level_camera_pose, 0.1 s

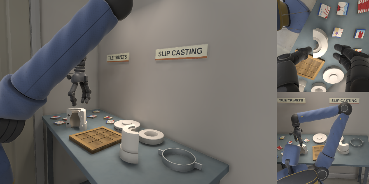R -342 183 921, 0 100 0, 31 0 95, 67, tips 0 -46 176, 15 44 178, -15 44 178. Base. Camera 344, 1 12 99, 100 -5 0
R415546480500600500531500595067t500500500i500500500m500500500 B500500500

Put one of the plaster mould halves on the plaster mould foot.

R414548480500600500527500596057t500505500i500495500m500495500
